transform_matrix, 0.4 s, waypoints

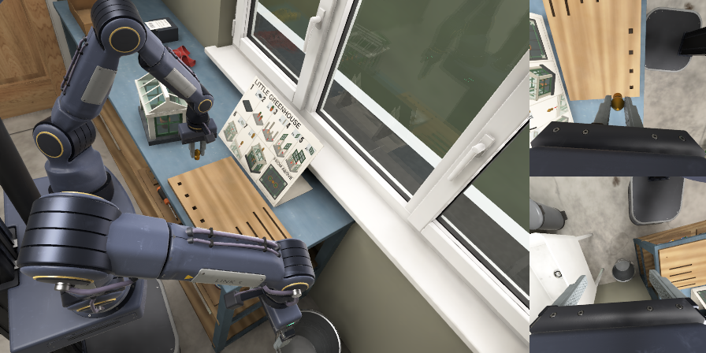R 361 -392 1106, 0 0 -100, 0 100 0, 110. L 413 207 962, 0 0 -100, -100 0 0, 22. Base. Camera 141 -576 1845, 38 53 -76, 90 -42 16
right matrix: -1.000 0.000 -0.002 0.361 0.000 1.000 0.001 -0.392 0.002 0.001 -1.000 1.106; gripper: 0.110
left matrix: -0.003 -1.000 0.000 0.413 -1.000 0.003 -0.003 0.207 0.003 0.000 -1.000 0.962; gripper: 0.022
base: 0.000 0.000 0.000

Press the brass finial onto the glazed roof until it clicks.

right matrix: -1.000 0.000 -0.002 0.361 0.000 1.000 0.000 -0.392 0.002 0.000 -1.000 1.106
left matrix: -0.002 -1.000 -0.002 0.405 -1.000 0.002 0.002 0.353 -0.002 0.002 -1.000 1.002; gripper: 0.013
